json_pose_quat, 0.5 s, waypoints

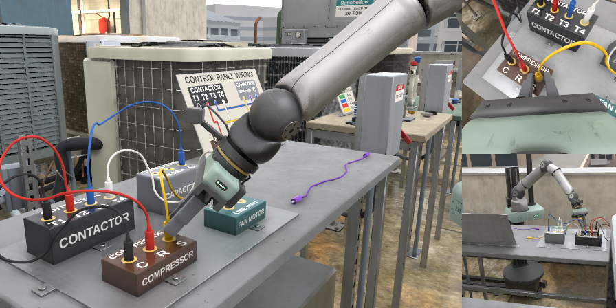R 727 250 65, 67 1 -74, 2 -100 1, 23. Base. Camera 641 851 328, 0 -97 -25, -100 0 1
{"arm": {"position": [0.727, 0.250, 0.065], "rotation": [0.001, -0.933, -0.011, -0.359], "gripper": 0.023}, "base": [0.000, 0.000, 0.000]}

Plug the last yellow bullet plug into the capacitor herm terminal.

{"arm": {"position": [0.677, 0.240, 0.104], "rotation": [-0.023, -0.937, -0.030, -0.347]}}
